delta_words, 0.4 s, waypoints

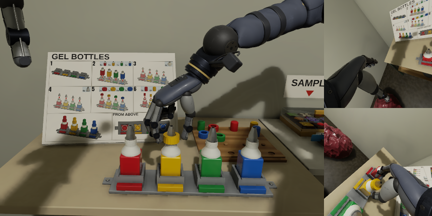R 24 227 506, 1 100 0, -98 1 -18, 43, tips 15 18 124, 24 75 125, 6 76 125, -10 40 66, -21 39 59. L -179 28 284, 0 100 0, 75 0 -66, 96, tips 15 12 123, 21 -106 124, 4 -106 125, -13 -107 122, -28 -104 102. Base. Camera 351, 1 31 95, 100 -2 0

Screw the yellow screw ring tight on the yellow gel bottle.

R down 1 away 2 ccw 32 open 1t500499500i500500500m500500500r500500500l501500500 L right 0 B500500500
